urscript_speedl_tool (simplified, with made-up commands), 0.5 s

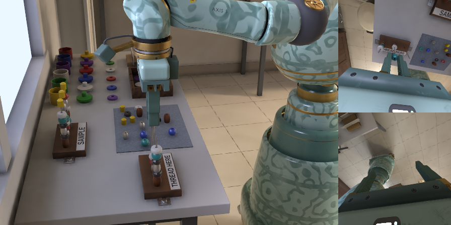R 128 243 1639, 0 100 0, -2 0 100, 110. L -32 381 758, -1 100 0, -14 0 99, 17. Camera 520, 0 44 90, 100 1 0

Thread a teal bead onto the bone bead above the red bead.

right: speedl(in_tool([0.000, 0.000, 0.000, 0.00, 0.00, 0.00]), a=5)
right: rq_move(0)
left: speedl(in_tool([0.000, 0.001, 0.012, 0.00, 0.00, 0.00]), a=5)
left: rq_move(255)
